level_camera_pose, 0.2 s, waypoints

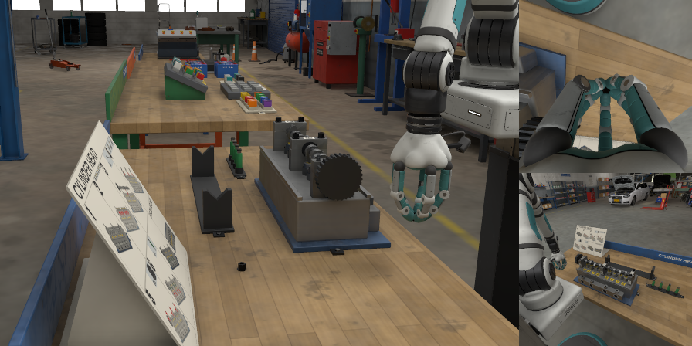R 288 357 1055, 0 100 -1, -47 -1 -88, 9, tips 0 -12 146, 12 -4 146, 7 11 146, -8 10 146, -12 -3 146. Base. Camera 466, 0 26 96, 100 -1 0
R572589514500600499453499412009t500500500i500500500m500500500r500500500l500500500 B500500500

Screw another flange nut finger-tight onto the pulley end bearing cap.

R569582517500600500489500401000t500510494i487505492m493489492r508489492l513504492
